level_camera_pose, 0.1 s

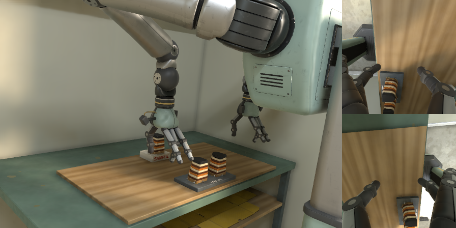R 339 305 1302, 0 100 0, 71 0 -71, 82, tips 0 -51 145, 23 96 135, 0 49 146, -23 101 130. L 0 305 958, 3 100 2, -70 1 71, 79, tips 0 49 145, 23 -102 129, 0 -47 147, -23 -102 129. Base. Camera 444, 2 18 98, 100 -10 0
R585576576500600500571500429082t500500500i500500500m500500500r500500500 L500576490503600502430501571079t500500500i500500500m500500500r500500500 B500500500

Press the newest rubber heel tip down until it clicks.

R585576575i500504496r500502498 L492576483502600502430500571079t500499500i500500501
